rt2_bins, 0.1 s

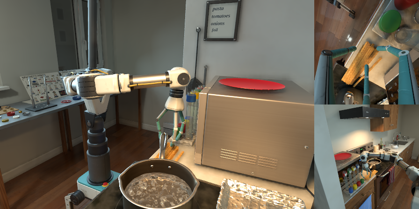R 650 -225 969, -6 -10 -99, 100 4 -6, 74, tips 0 -43 200, 37 21 199, -38 22 199. Base. Camera 949 -994 1384, -41 86 -29, 90 44 2

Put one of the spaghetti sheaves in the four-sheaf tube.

0 127 128 125 128 128 129 148 128 128 128 128 128 128 128 128 128 128 128 128
